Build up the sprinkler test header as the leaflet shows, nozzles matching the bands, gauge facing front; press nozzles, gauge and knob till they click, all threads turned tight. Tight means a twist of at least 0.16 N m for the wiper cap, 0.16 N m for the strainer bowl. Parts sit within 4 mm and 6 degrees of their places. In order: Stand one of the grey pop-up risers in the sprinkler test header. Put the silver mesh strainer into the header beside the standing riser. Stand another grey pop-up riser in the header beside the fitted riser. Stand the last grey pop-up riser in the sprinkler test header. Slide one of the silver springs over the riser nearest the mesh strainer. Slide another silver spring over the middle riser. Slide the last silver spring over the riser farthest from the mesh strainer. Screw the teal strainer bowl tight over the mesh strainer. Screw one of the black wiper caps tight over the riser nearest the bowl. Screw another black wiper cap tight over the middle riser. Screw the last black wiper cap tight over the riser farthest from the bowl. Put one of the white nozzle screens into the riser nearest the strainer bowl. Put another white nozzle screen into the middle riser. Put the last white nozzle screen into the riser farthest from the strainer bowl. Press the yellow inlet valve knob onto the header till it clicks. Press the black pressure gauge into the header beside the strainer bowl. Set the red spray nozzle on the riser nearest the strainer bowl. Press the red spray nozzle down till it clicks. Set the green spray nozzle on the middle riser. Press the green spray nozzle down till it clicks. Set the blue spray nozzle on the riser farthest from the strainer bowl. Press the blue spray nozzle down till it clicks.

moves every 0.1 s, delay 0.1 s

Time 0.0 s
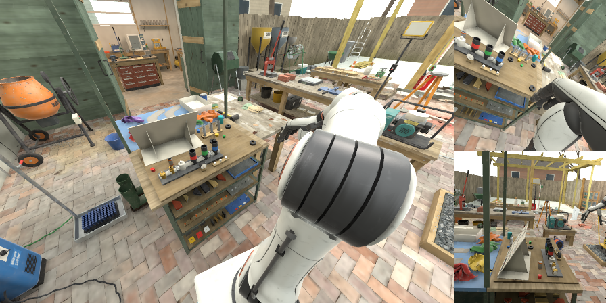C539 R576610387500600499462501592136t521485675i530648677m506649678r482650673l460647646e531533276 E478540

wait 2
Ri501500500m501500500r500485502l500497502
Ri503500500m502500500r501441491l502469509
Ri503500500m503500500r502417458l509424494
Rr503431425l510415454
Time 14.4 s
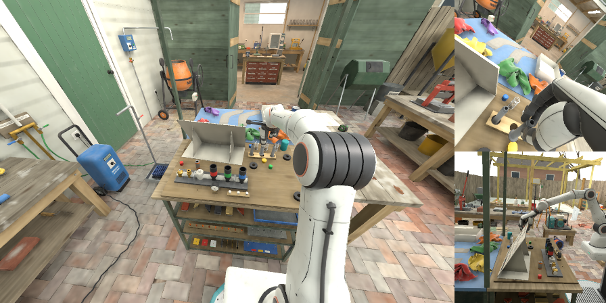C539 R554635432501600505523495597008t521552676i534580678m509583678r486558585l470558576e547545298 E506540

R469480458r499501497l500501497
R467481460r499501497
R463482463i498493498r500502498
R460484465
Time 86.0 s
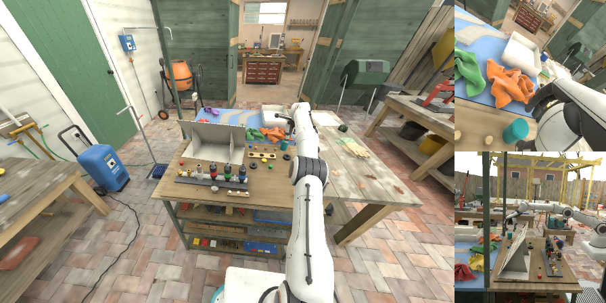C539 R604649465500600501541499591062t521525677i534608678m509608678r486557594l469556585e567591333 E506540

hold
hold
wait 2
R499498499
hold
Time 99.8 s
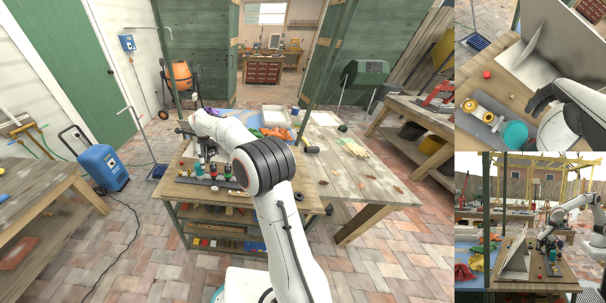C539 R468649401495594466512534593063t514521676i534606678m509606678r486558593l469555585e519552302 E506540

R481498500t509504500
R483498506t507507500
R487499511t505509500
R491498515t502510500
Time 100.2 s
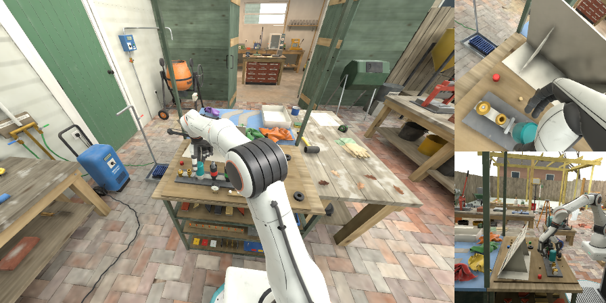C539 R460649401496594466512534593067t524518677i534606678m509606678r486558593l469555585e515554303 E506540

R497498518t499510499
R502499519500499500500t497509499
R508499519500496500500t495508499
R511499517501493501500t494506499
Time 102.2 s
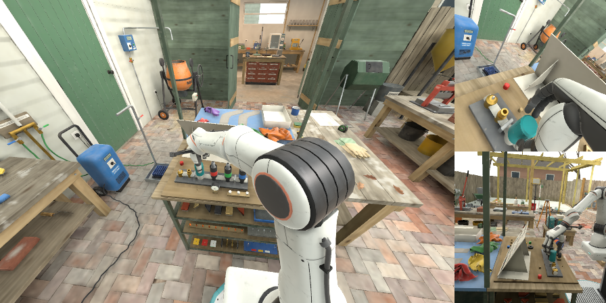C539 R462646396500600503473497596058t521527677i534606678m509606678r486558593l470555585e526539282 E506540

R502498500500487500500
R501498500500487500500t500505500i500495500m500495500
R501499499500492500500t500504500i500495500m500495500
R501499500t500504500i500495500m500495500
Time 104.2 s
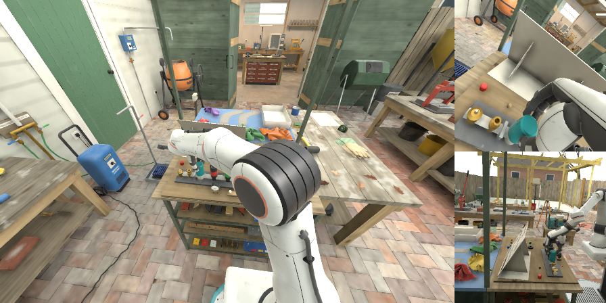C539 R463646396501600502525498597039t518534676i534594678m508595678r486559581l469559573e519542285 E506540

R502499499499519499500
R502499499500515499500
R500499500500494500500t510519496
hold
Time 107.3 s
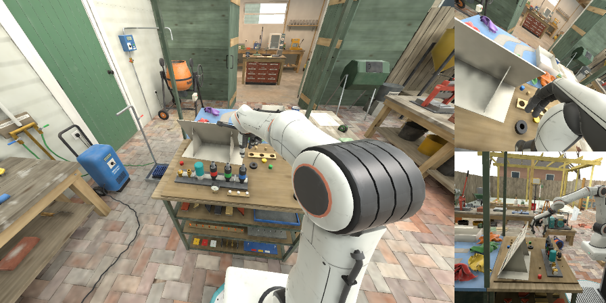C539 R528631410500600501540499592062t521525677i534608678m508608678r486557594l469556584e539537280 E506540

R529536521501501499500
R521541517
R514541513
R508535507
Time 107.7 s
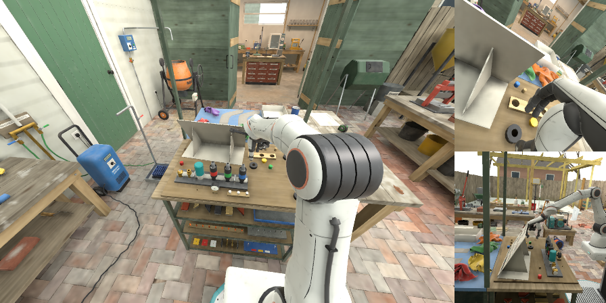C539 R541647420500600500541499591062t521525677i534608678m508608678r486558594l470556584e540542292 E506540

R503527503
R500518500
R499510499
R499504499
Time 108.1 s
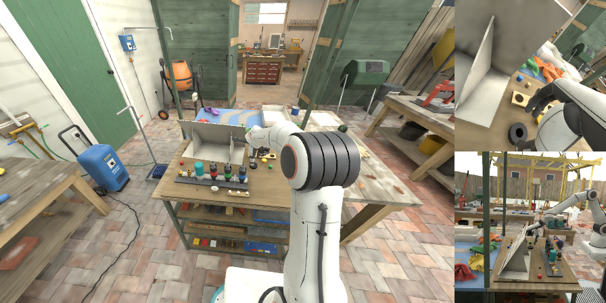C539 R543659422501600501541499591062t521525677i534608678m508608678r486558594l470556584e541545298 E506540

hold
hold
R501504498500501500500
R501510497
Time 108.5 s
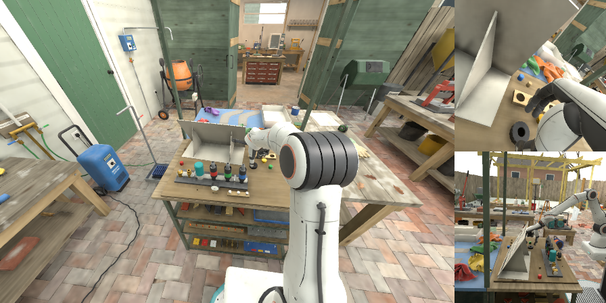C539 R543661422501600502541498591062t521525677i534608678m508608678r486558594l470556584e540545298 E506540

R501515497
R501515498
R501513498
R500507498
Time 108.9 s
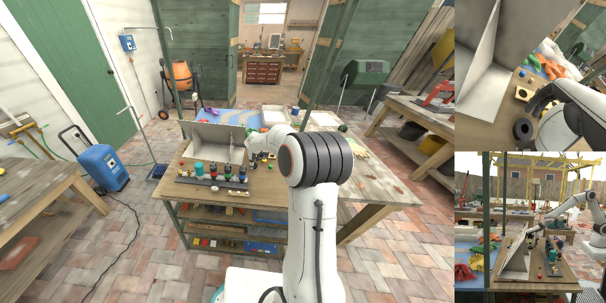C539 R543666421501600501542498591062t521525677i534608678m508608678r486558594l470556584e540547301 E506540

R500502499
hold
hold
hold
R501499499t500506500i500494500m500495500
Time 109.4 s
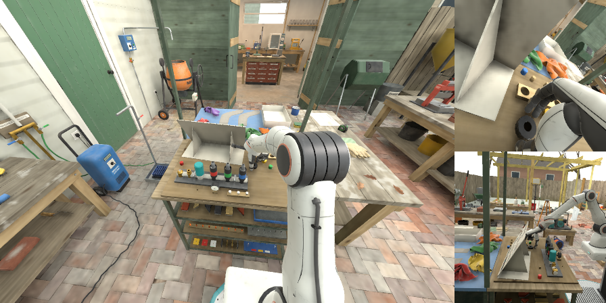C539 R543669421501600501542498591062t521525677i534608678m508608678r486558594l470556584e540547302 E506540

R501500499
Rt500506500i500494500m500495500
Rt500505500i500494500m500495500
Rt500505500i500494500m500495500
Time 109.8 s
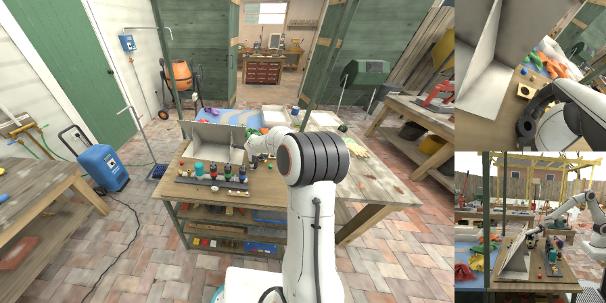C539 R543669421501600501542498591050t521531677i534601678m508603678r486558594l470556584e540547302 E506540

Rt500505500i500494500m501495500
Rt500500499i500499499m501495500
Rt500503499i500497499m501500500
Rt501510498i499495499m500498499r500500498l500500499
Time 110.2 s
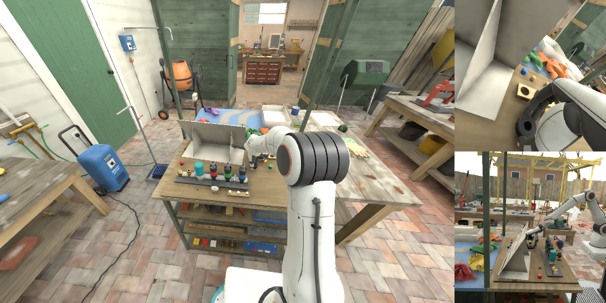C539 R543669421501600501542498591044t521532677i534597678m509597678r486558594l470556584e540547302 E506540

R500498499t502518497i499492499m499495498r500500496l500500496
R500490499t502522495i499489498m499491497r500500496l501500496
R500479498r500500496l501501496
R497465496500499500500i498488497r500500496l501501496
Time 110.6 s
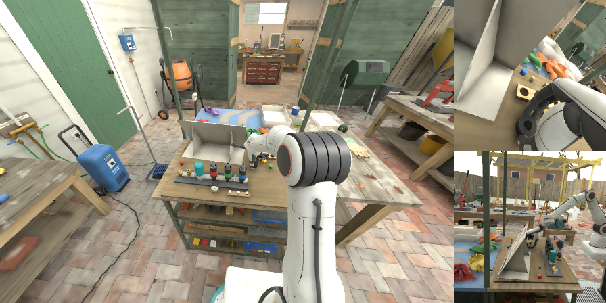C539 R543666421501600502542498591041t521535677i534597679m509598678r486557590l470556581e540547301 E506540

R494456493500498500500t502519496r500500496
R488452488500497500500r500501496l500501497
R482452484500497500500r499501496l500501497
R475456480499496500500
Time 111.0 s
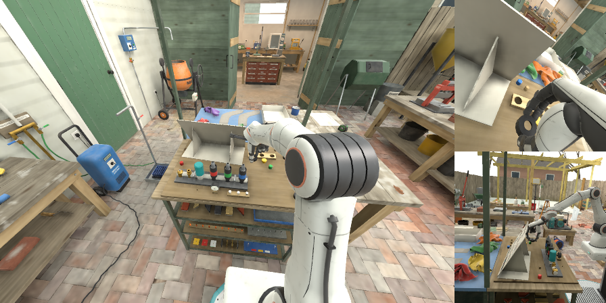C539 R539648418501600502539497592041t521535677i534597678m509598678r486558585l470557576e540541291 E506540

R470462478499496500500r499501496l500501497
R465466476499496501500
R460471475499495501500
R457477476499495500500r500502499l500501499
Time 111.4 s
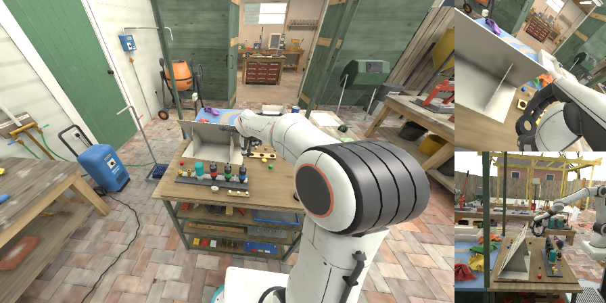C539 R525632408501600503534497594041t521535677i534597678m509598678r486559581l469559573e539536278 E506540

R455482477499496500500
R453485478499496501500
R452489481499496501500
R451495483499496501500
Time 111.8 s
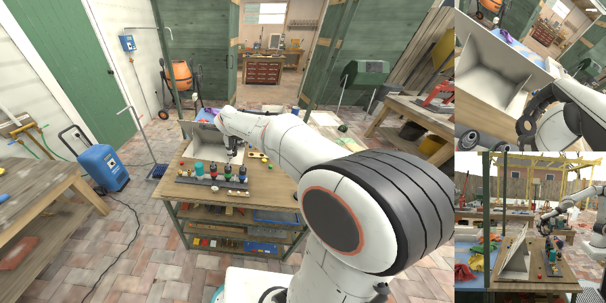C539 R505624399501600503528497596041t521535677i534597678m509598678r486560580l469560572e538534271 E506540

R451500485499497501500
R459507490499498501500
R469513494499498501500
R482519497
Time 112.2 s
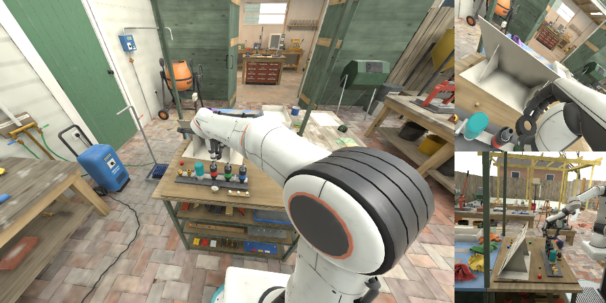C539 R486625394501600502524497597041t521535677i534597678m509598678r486560580l469560572e534535271 E506540

R493521498
R499517499
R500511499
R501505499
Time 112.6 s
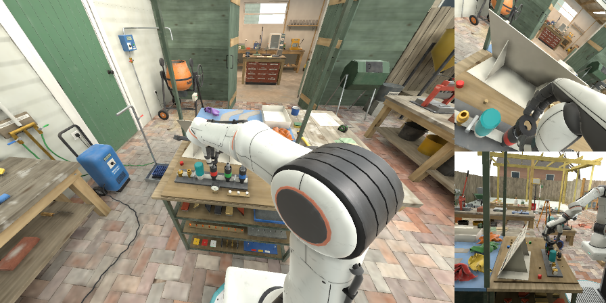C539 R482633393500600502523498597041t521535677i534597678m509598678r486560580l469560572e531536274 E506540

R501501499
hold
hold
R501500498502500498500
R501502496504500495500
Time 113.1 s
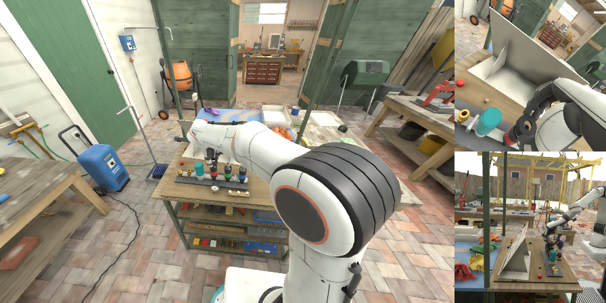C539 R482635393500600502523498597041t521535677i534597678m509598678r486560580l469560572e531536275 E506540

R499503495506500492500
R499504495507500491500
R498504497506500493500
R499504498504500496500
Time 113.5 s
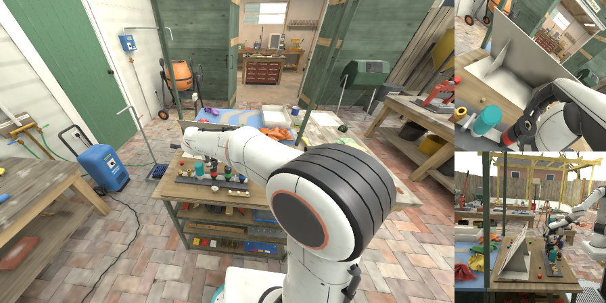C539 R482636392510599510522488597041t521535677i534597678m509598678r486560580l469560572e529536274 E506540

R500503499
R502501500
R503500501499500501500
R504500501497500503500
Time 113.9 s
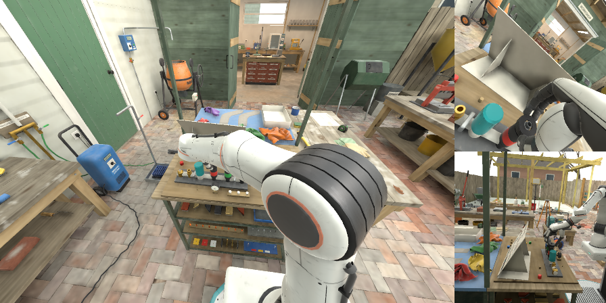C539 R482637392514598513522484596041t521535677i534597678m509598678r486560580l469560572e528537275 E506540

R503500501495500506500
R503500501493500508500
R502501501494500507500
R502502501496499505500
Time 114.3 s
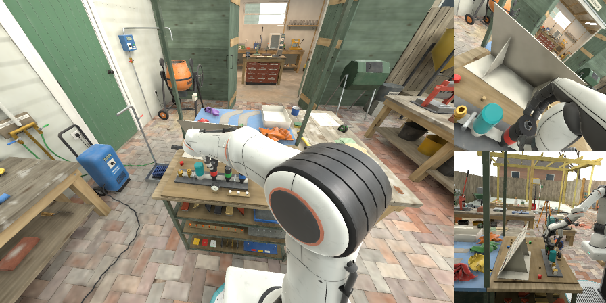C539 R483638393506600506523493597041t521535677i534597678m509598678r486560580l469560572e529537275 E506540

R501503500498500503500
R501504499
R501504499500500501500
R501504499
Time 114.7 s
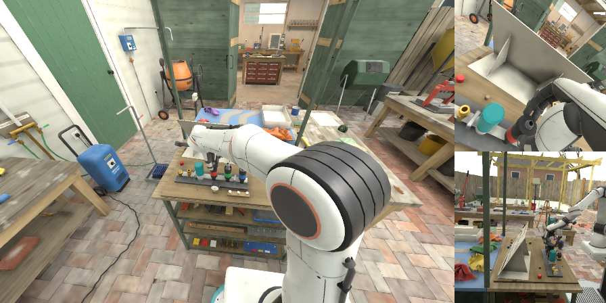C539 R483640393502600502523498597041t521535677i534597678m509598678r486560580l469560572e530537276 E506540

R502504499
R501502499
R501499499
hold
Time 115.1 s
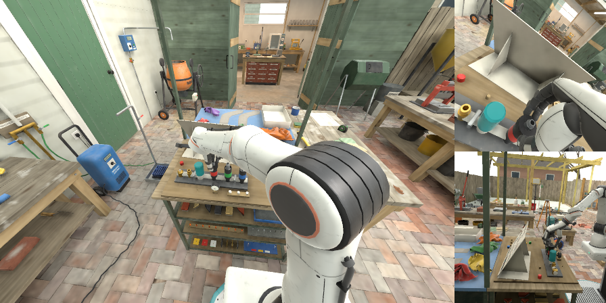C539 R483641393501600502523498597041t521535677i534597678m509597677r486560580l469560572e530537277 E506540

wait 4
Rt501514497i499492498m500494498r500501499
R500501501499500500500t500504499i500498499m500498499r500500499
R494504512493498501500t500499500i500501500m500501500r500499500
R488508523487496503500t500499500i500502500m500502500r500500501
R490509529485496504500t502502500i500504501m500503501
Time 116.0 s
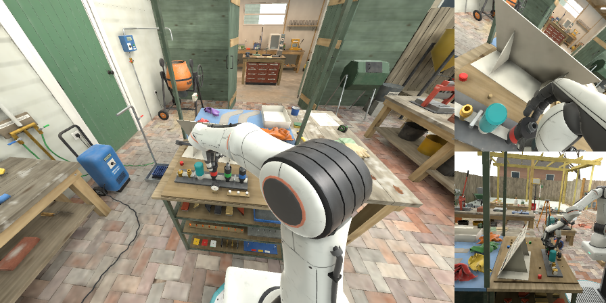C539 R480642396500600495521505598048t520528677i534597678m509597677r486560580l469560572e528538280 E506540

R496508529484496503500t501505499i500503500m500503500
R503506527484495503500t498504499i500507500m500506500r500499502l500499502
R508506523486495504500t495503499i500507500m500506500r500498506l501498505
R514503517492496503500t492502499l502496506
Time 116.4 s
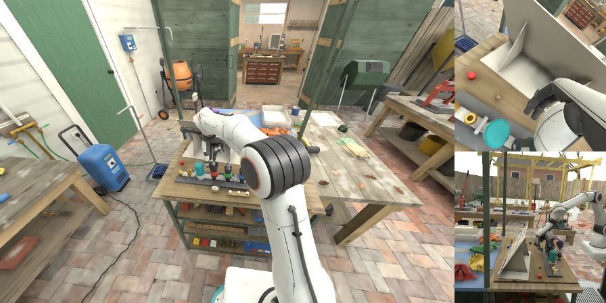C539 R478646405497596471515529594055t527526677i534603678m509603677r486559582l469559573e523548298 E506540

R519501511t490501499l500499505
R523499504t487501499r500497505l500500505
R524501496t485496500r500497505l500500504
R519501489t490492500m500501500
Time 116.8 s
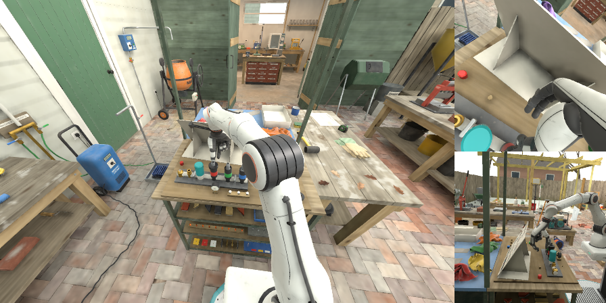C539 R485646409496594466513534593050t522535675i534606678m509605678r486556589l469557581e524552305 E506540

R515500484t493489501r500500502l501500502
R509500480t498489501r500501502l501500502
R503499479500500500500t502490501
R496499480t504493501r500501502l500499501
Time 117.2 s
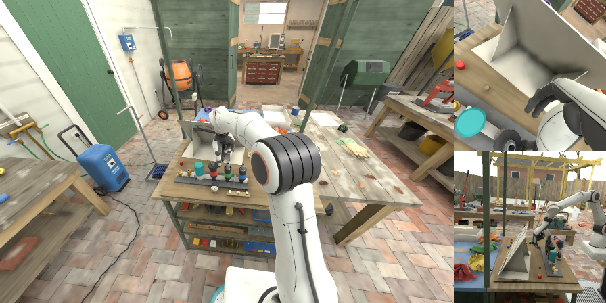C539 R490647403496594466512534593058t513527676i534606678m509606678r486556592l470556584e528548300 E506540

R490499482t506495501
R485499486t507497501
R481499492t508500501
R481499500t509503501
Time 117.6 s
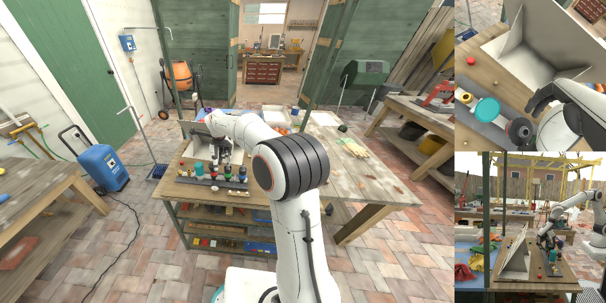C539 R486647397496594466512534593065t516519677i534606678m509606678r486557594l469555584e527545295 E506540

R481499506t508506500
R485498512t506510500
R491498517t503511499
R498498519t501512499
